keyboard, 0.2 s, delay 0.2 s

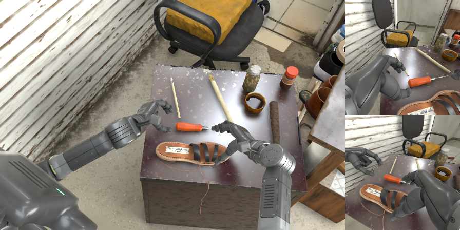R 170 963 472, -61 79 4, 1 -5 100, 96, tips 15 -9 124, 21 102 125, 4 103 126, -12 103 122, -27 99 104. L 20 972 562, 64 77 8, 3 8 -100, 50, tips 15 -14 124, 24 -80 125, 7 -80 125, -10 -40 66, -21 -39 60. Camera 1044, 3 86 51, 100 -3 0

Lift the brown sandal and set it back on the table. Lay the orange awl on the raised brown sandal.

R> a20 f13 w3 L> d19 f12 w3 x1
